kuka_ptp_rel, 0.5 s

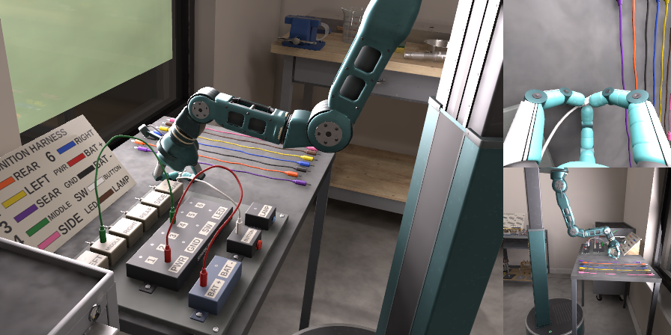R joints 19 10 89 3 -65 123, 475 -206 805, -2 -51 -86, -88 -39 26, 10, tips 0 -13 136, 11 6 134, -12 7 136. Torso joints 711. Base. Camera 435 888 1397, -11 -88 -46, -99 9 6

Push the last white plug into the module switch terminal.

PTP_REL {A1 -0.04, A2 0.00, A3 0.39, A4 -0.03, A5 -0.37, A6 0.06}
GRIP(0.0)
SET_thumb({thumb_x 0.0, thumb_y 2.7, thumb_z -2.3})
SET_index({index_x -2.9, index_y -1.6, index_z -0.8})
SET_middle({middle_x 3.5, middle_y -1.5, middle_z -1.7})
